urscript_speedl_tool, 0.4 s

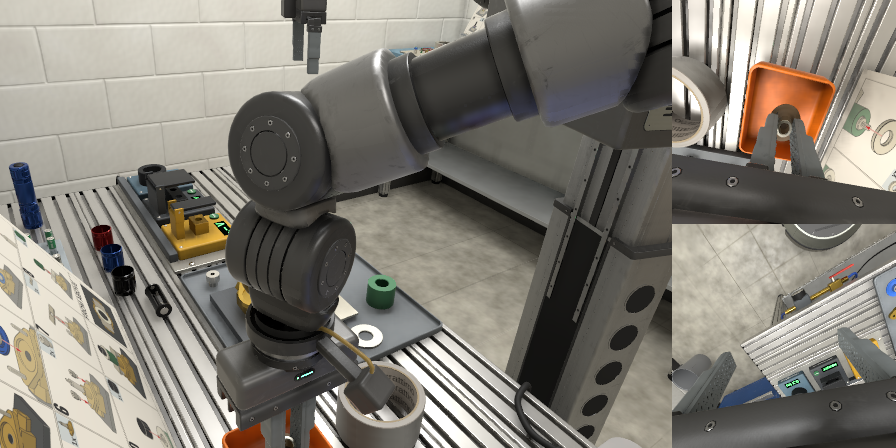R -48 196 1011, 0 100 0, 29 0 -96, 110. L -20 405 317, 0 100 0, -83 0 -56, 15. Base. Camera 1325, 3 48 88, 100 -6 0

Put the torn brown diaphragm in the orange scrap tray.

speedl(in_tool([0.000, 0.000, 0.000, 0.00, 0.00, 0.00]), a=5) # right
rq_move(0) # right
speedl(in_tool([0.000, 0.000, 0.081, 0.00, 0.00, 0.00]), a=5) # left
rq_move(226) # left
set_base([0.000, 0.000, 0.000])
